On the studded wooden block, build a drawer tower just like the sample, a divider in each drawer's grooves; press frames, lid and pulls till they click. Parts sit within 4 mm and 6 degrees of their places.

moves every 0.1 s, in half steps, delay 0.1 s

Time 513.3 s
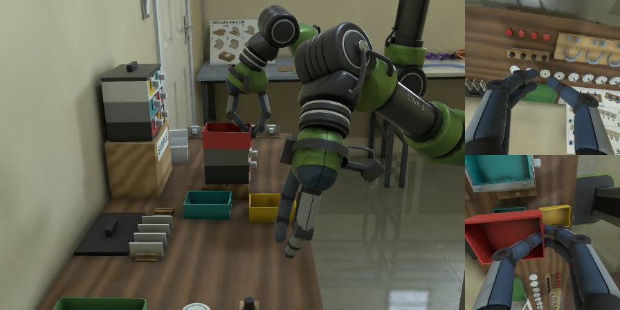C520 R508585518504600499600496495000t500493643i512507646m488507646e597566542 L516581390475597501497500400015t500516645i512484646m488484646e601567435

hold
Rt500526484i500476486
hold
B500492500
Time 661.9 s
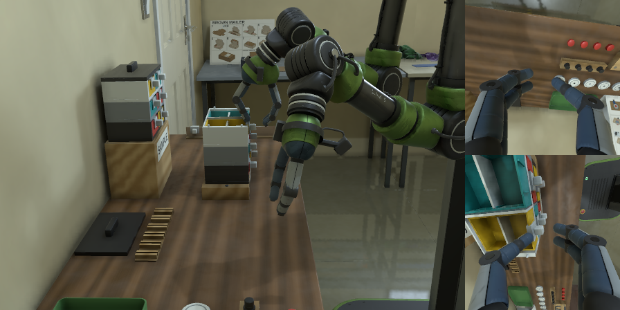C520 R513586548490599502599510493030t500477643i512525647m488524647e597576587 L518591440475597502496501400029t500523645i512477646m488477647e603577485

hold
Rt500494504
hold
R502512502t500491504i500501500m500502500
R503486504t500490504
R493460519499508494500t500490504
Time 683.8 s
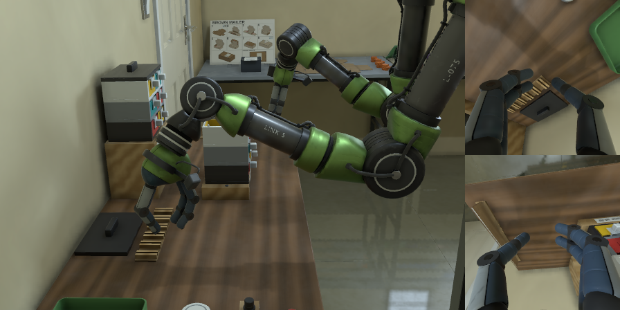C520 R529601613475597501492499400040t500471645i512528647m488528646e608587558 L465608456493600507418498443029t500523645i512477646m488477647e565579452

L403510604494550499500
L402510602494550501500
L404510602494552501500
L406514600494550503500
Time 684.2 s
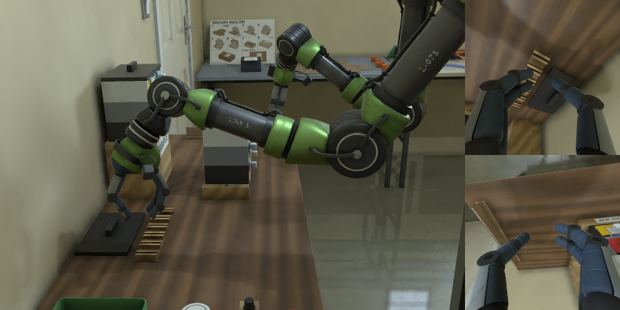C520 R529601613475597501492499400040t500471645i512528647m488528646e608587558 L449610472496600504405498468029t500523645i512477646m488477647e551572458

L410522597494550503500
L425536580494544503500
L444546559494538503500
L469538533496526503500
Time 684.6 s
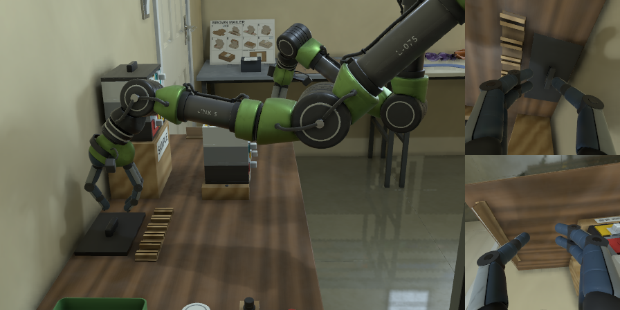C520 R529601613475597501492499400040t500471645i512528647m488528646e608587558 L435613488497600501400497495029t500523645i512477646m488477647e538560465

L486522514
hold
hold
hold
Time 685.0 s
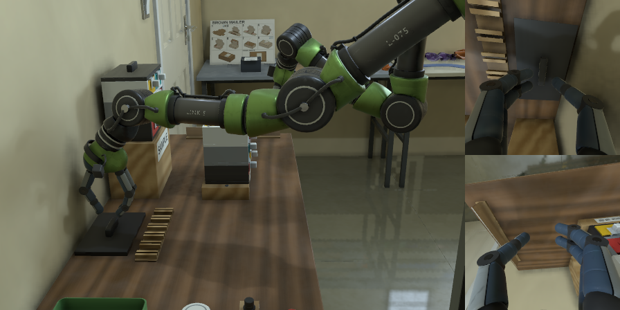C520 R529601613475597501492499400040t500471645i512528647m488528646e608587558 L430618492496600500400496506029t500523645i512477646m488477647e533555467

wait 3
L502498498
L501498496
hold
hold
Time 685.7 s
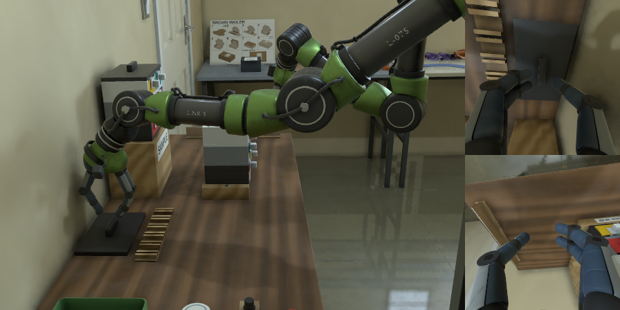C520 R529601613475597501492499400040t500471645i512528647m488528646e608587558 L430618492496600500400496506029t500523645i512477646m488477647e533555467

hold
L502514502
L501528506
L501536508
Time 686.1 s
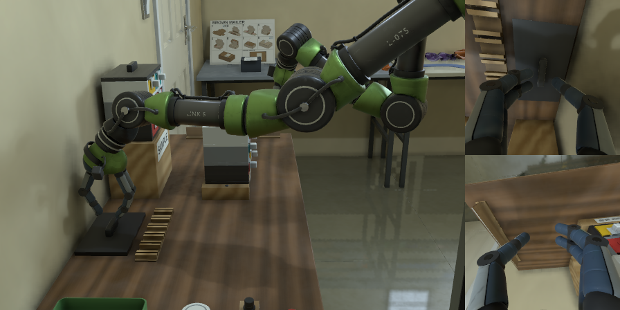C520 R529601613475597501492499400040t500471645i512528647m488528646e608587558 L430619492496600500400496506029t500523645i512477646m488477647e533555467

L501536504
L502532502
L504528499
L504520499
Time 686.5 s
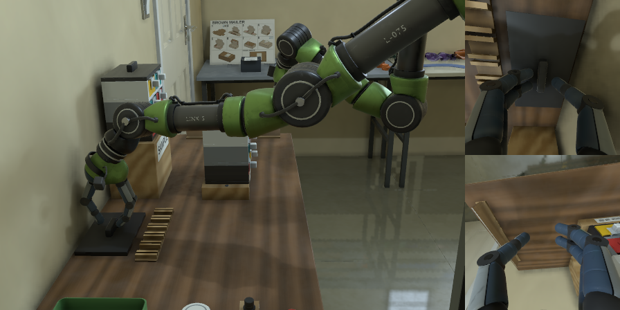C520 R529601613475597501492499400040t500471645i512528647m488528646e608587558 L430625493496600500400496506029t500523645i512477646m488477647e532553468

hold
hold
hold
hold
L502500498500500502500t500496500i500503500m500504500
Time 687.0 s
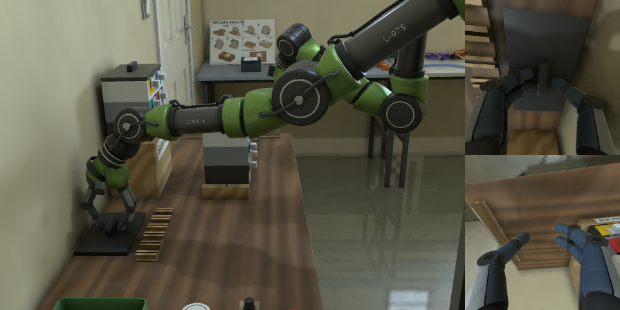C520 R529601613475597501492499400040t500471645i512528647m488528646e608587558 L430627493496600500400496506029t500523645i512477646m488477647e531552468

Li500504500m500505500
L502500498t500496500m500505500
Lt500496500i500504500m500505500
Lt500496500i500504500m500505500
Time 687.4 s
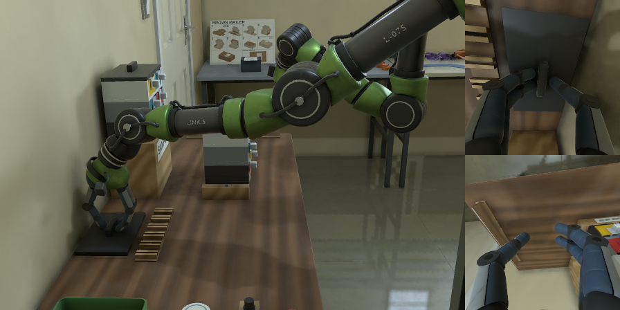C520 R529601613475597501492499400040t500471645i512528647m488528646e608587558 L430628493495600500400495506020t500519645i512481646m488483647e531552468

Lt500496500i500504500m500505500
Lt500496500i500504500m500505500
Lt500496500i500504500m500506499
Lt500501500i500504500m500501499
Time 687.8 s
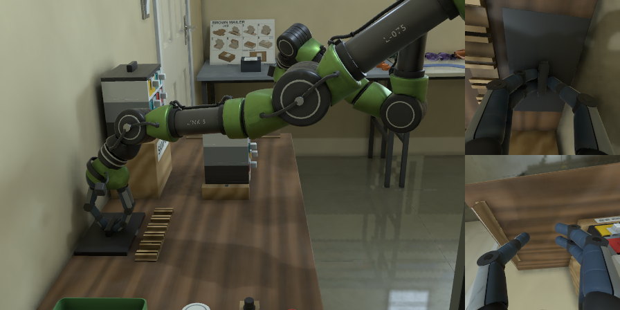C520 R529601613475597501492499400040t500471645i512528647m488528646e608587558 L430628493495600500400495506012t500515645i512485646m488486647e531552468

Lt500501500i500504500
Lt500487495i500507497m500510496
L502494498t500475487i500515493m500519492
L504468497t500467480i500523488m500526487
L508438499t500469481
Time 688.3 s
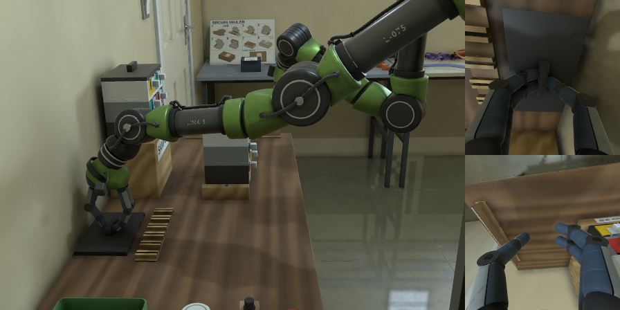C520 R529601613475597501492499400040t500471645i512528647m488528646e608587558 L430627493495600500400495506008t500513644i512487646m488488646e531552468

L517404503t500471483
L530380510502500498500m500527487
L545370517i500524488
L560368523
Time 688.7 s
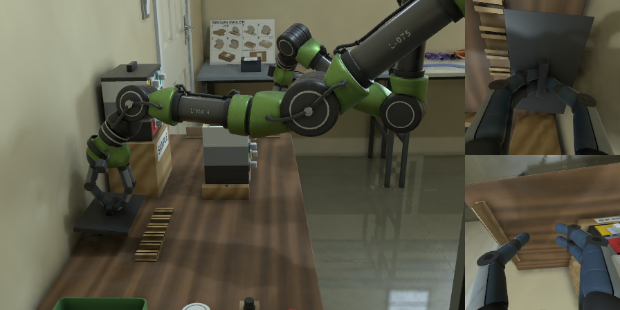C520 R529601613475597501492499400040t500471645i512528647m488528646e608587558 L432613494495600501400495506008t500512644i512487646m488488646e535557467

L573374529
L584380534499500496500
L591386537
L598394544
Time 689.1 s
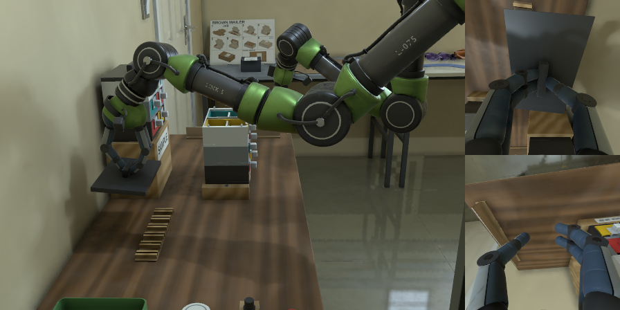C520 R529601613475597501492499400040t500471645i512528647m488528646e608587558 L443594498496600501400496506008t500512644i512487646m488488647e541562469

L603404551499500496500
L606414558
L610426568499500496500
L611438578
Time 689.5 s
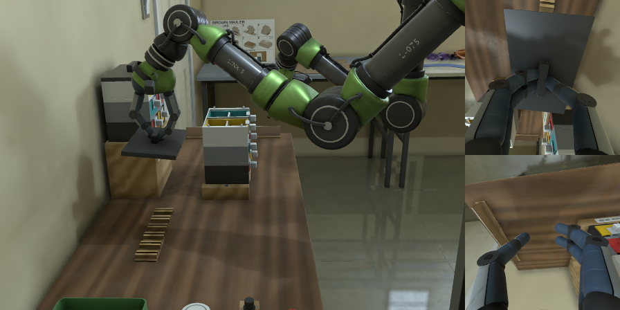C520 R529601613475597501492499400040t500471645i512528647m488528646e608587558 L459579506497600501400497506008t500512644i512487646m488488647e546565472

L611452588499500496500
L610464594t500472484m500527485
L608478599499500496500
L607486603
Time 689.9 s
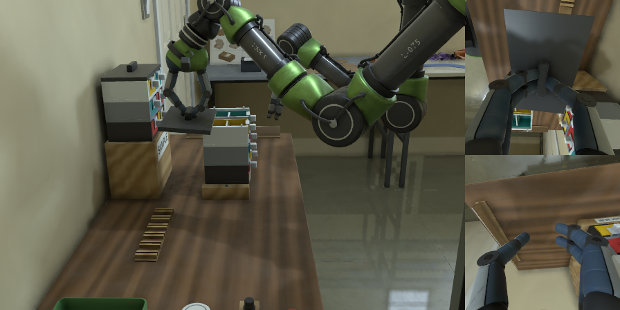C520 R529601613475597501492499400040t500471645i512528647m488528646e608587558 L476571520498600500400498506008t500512644i512487646m488488646e552567479

L605494605
L603496605499500496500
L601498604
L597502600
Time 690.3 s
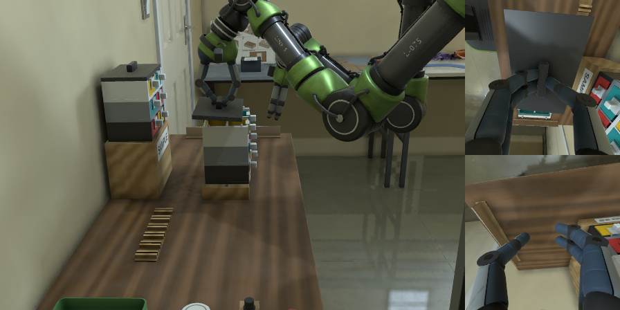C520 R529601614475597501492499400040t500471645i512528647m488528646e608587558 L493571537499600500400499506008t500512644i512487646m488488646e559567487

L582514584
L565526565
L543524540
hold
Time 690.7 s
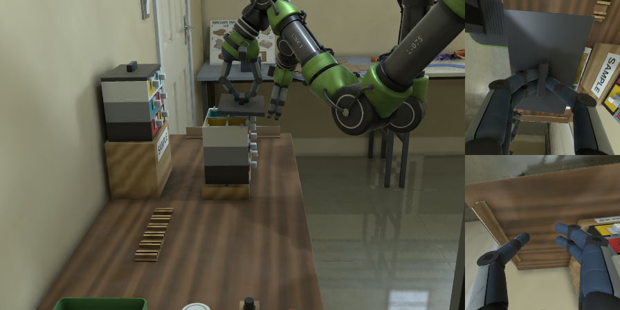C520 R529601614475597501492499400040t500471645i512528647m488528646e608587558 L505573550500600500400500506008t500512644i512487646m488488646e565567493

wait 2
Lt500473485i500524487
hold
L500498500
L487500506502500498500
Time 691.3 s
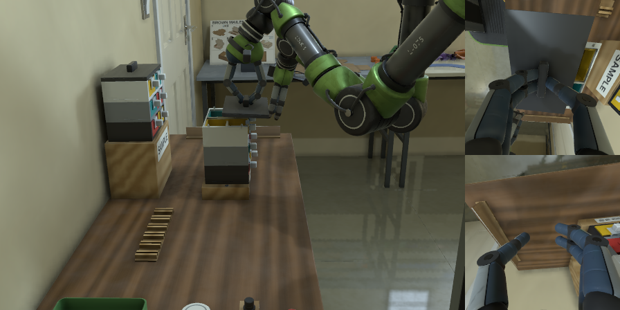C520 R529601613475597501492499400040t500471645i512528647m488528646e608587558 L507574552500600500400500506008t500512644i512487646m488488646e567567494

L470502517501500496500
L457504523501500494500
L452504528501502494500
L450504528501502494500
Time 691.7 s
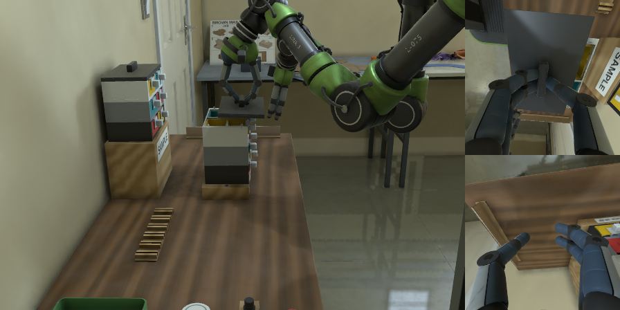C520 R529601613475597501492499400040t500471645i512528647m488528646e608587558 L503575554502600500400502506008t500512644i512487646m488488646e564565496

L451504526501502494500
L467508519
L481512509
L494516503502500500500
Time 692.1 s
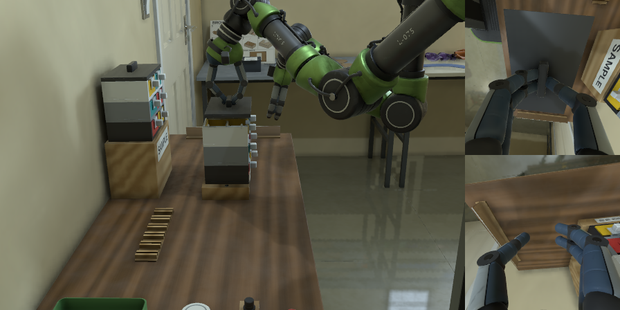C520 R529601614475597501492499400040t500471645i512528647m488528646e608587558 L495576559506600500400506507008t500512644i512487646m488488646e559559499

L500518498
L502518498
L502516498
L502514498
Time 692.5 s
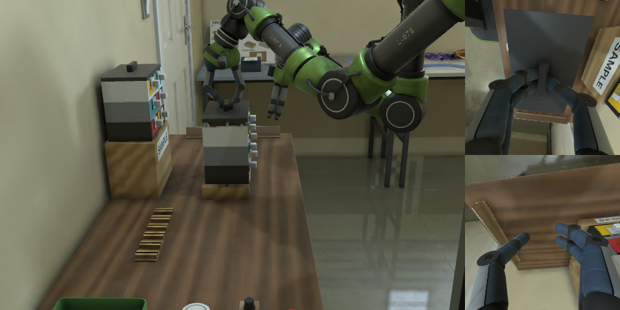C520 R529601613475597501492499400040t500471645i512528647m488528646e608587558 L494579559507600501400506507008t500512644i512487646m488488646e559560498

L502512498t500474486i500525487m500528485
L502514498
L502518498
L504524497
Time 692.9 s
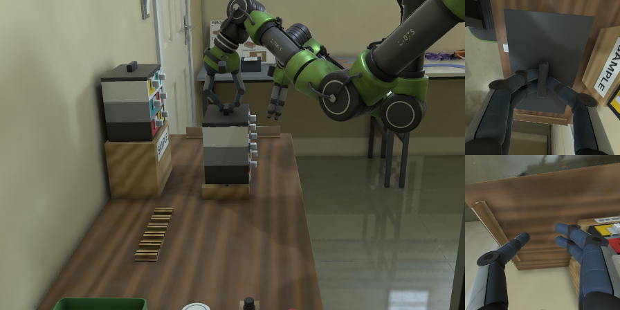C520 R529601613475597501492499400040t500471645i512528647m488528646e608587558 L494581560506600501400506507008t500512644i512488646m488488646e559560498

L504530497
hold
L502530498t500471483i500523489m500526488
hold
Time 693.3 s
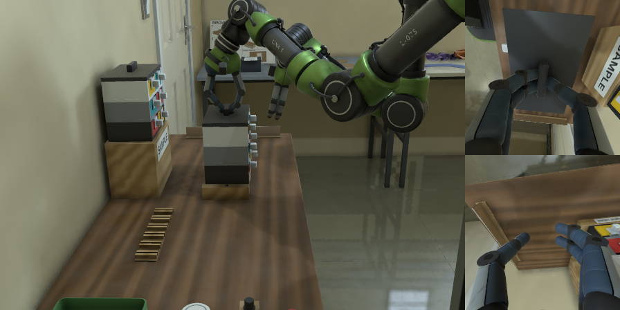C520 R529601613475597501492499400040t500471645i512528647m488528646e608587558 L494582559506600501400505507007t500512644i512488646m488488646e559561497

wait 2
L504512497t500485493i500513495m500514495
L504498497t500501500i500501500m500501500
L504496497t500501500i500499500m500499500
Lt500502500i500498500m500498500
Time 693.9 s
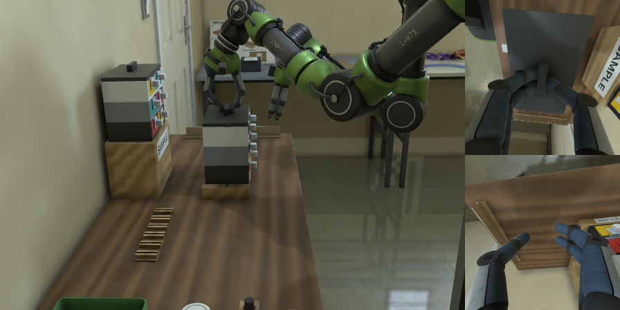C520 R529601613475597501492499400040t500471645i512528647m488528646e608587558 L494582559506600501400506507009t500512644i512486646m488487647e559561498

L504494497t500503500i500497500m500497500
L504488497t500509501i500492500m500491500
L504464497500498500500t500519501i500484500m500483499
L502442490500496500500t500522501i500480500m500479499
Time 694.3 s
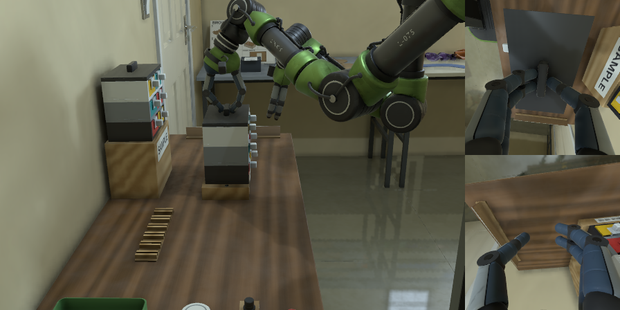C520 R529601614475597501492499400040t500471645i512528647m488528646e608587558 L494581560507600501400506507018t500517644i512482646m488482647e559561498

L508434458502486502500t500516501m500485500
L512442421504476501500
L519466386504466501500
L520486367506462501500
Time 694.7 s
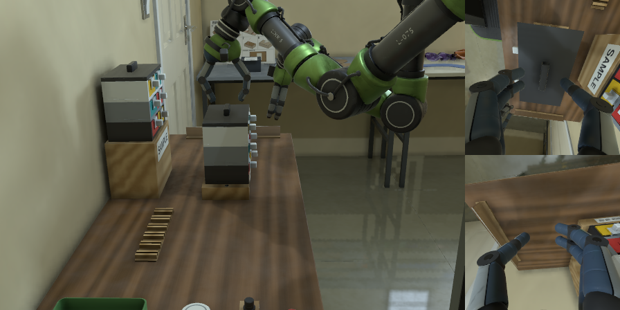C520 R529601614475597501492499400040t500471645i512528647m488528646e608587558 L495573555506600502400506501057t500538645i512464646m488463647e558560497

L523504359504462501500t500501500
L524512355504460501500
L524514355504460501500
L524516355504460501500
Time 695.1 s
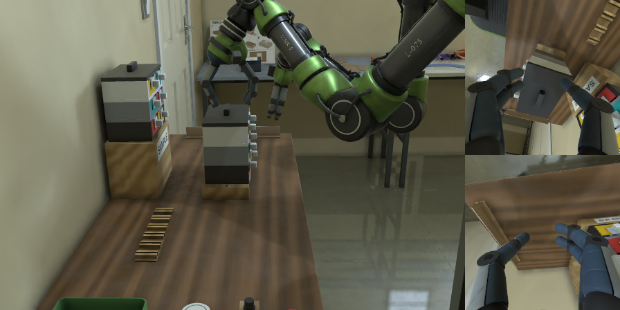C520 R529601613475597501492499400040t500471645i512528647m488528646e608587558 L498572534504600507402505481059t500539645i512462646m488463647e562569487

L522516357504462501500
L523520363502462502500
L520530384502466502500
L516538410502472502500
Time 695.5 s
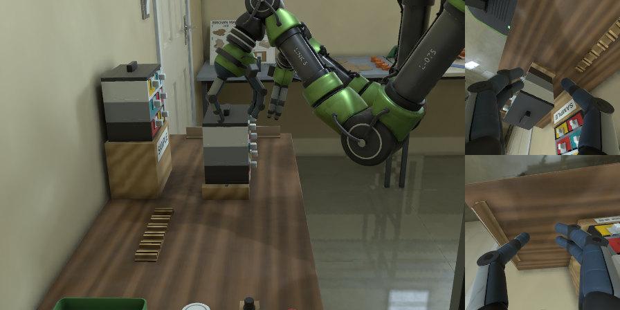C520 R529601613475597501492499400040t500471645i512528647m488528646e608587558 L501574512501599510408505461059t500539645i512462646m488463647e567576474

L510532444500482502500
L506518471
hold
hold
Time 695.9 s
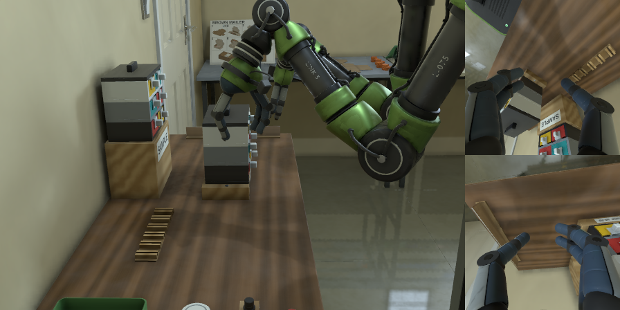C520 R529601613475597501492499400040t500471645i512528647m488528646e608587558 L503579501499599511414504450059t500539645i512462646m488463647e572580467

hold
hold
R500500474501500506500 L506504471502492500500t500492500i500508500m500508500
R498502446502500514500 L511510440502484502500t500488500i500512500m500512500
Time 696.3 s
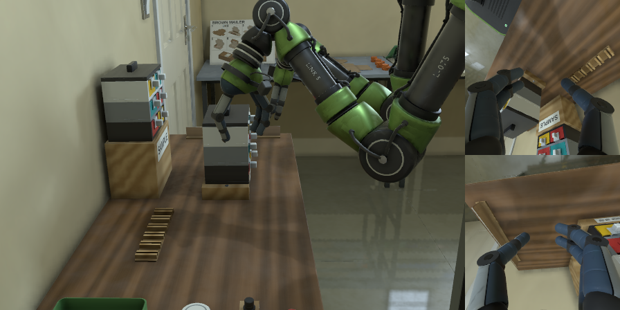C520 R529601613475597501492499400040t500471645i512528647m488528646e608587558 L503579500498599511414504449059t500539645i512463646m488463647e573580467

R495504414501500520500 L516516404503474504500t500488500i500512500m500512500
R493506392502498526500 L520520382503466504500t500497499i500502500m500503499
R491508378503498530500 L520522369503462506500t500486496i500510498m500511497
R490510372503498532500 L521522363503460506500t500498500i500502500m500501500
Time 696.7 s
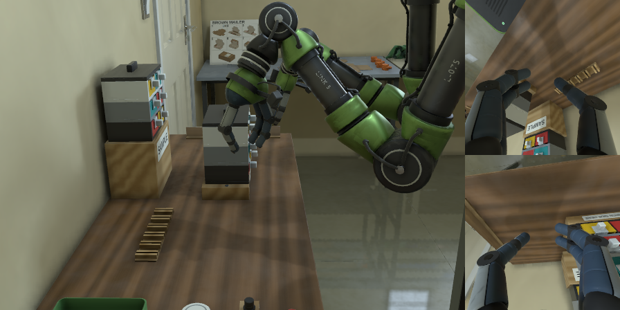C520 R527602600465594503493500400040t500471645i512528647m488528646e617586554 L505582486495599512422504438037t500527645i512473646m488474646e577583461

R490510372501498532500 L521524361503460506500t500488497i500509498m500510498
R491516376501498532500 L523524361503460506500t500502502i500500501m500500501
R493542404501498532500 L523524361501460506500t500493498i500505499m500505499
R496568438501498530500 L523524361501460506500t500505502i500498501m500497501
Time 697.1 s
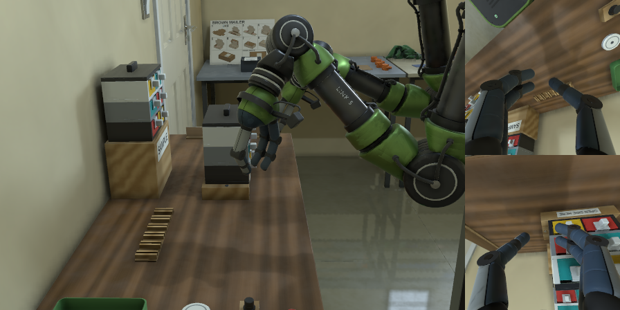C520 R525604580449586504493501400040t500471645i512528647m488528646e632584556 L507586464490599513437504422023t500520644i512479646m488480645e586586453

R501584469500498526500 L523524361499460504500
R504580487499498522500 L523524361499460504500m500497501
R505556493500498516500 L523524363499460506500
R504532497 L521524363499460506500
